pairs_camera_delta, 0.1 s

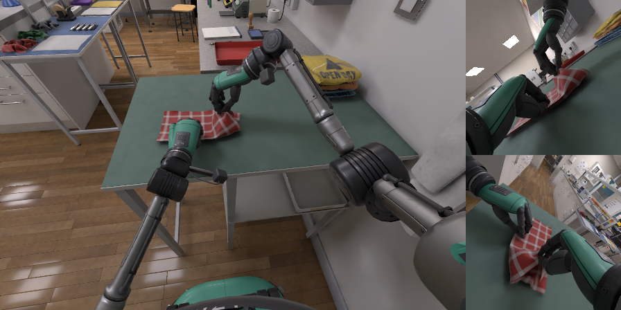R -29 -137 566, -14 62 77, -98 -17 -5, 0, tips 15 45 122, 21 58 125, 4 55 124, -13 52 121, -27 54 109. L -101 -62 558, 4 -10 99, -6 99 10, 0, tips 14 -46 123, 21 -51 126, 4 -50 125, -13 -47 122, -28 -49 109. Base. Head -8 45. Camera 1313, 1 -63 -78

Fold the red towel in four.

R: position x=+4 y=+3 z=+4 rotation rx=+0.0 ry=+0.4 rz=-0.3 thumb thumb_x=+3 thumb_y=+19 thumb_z=-10 index index_x=-1 index_y=-15 index_z=-6 middle middle_x=+1 middle_y=-6 middle_z=-3 ring ring_x=+0 ring_y=+0 ring_z=+0 little little_x=+0 little_y=+0 little_z=+0 | L: position x=+0 y=+0 z=+0 thumb thumb_x=+5 thumb_y=-24 thumb_z=-12 index index_x=-2 index_y=+18 index_z=-8 middle middle_x=+0 middle_y=+6 middle_z=-3 ring ring_x=+0 ring_y=+0 ring_z=+0 little little_x=+0 little_y=+0 little_z=+0 | base forward=+0 left=+0 turn_left=+0.0
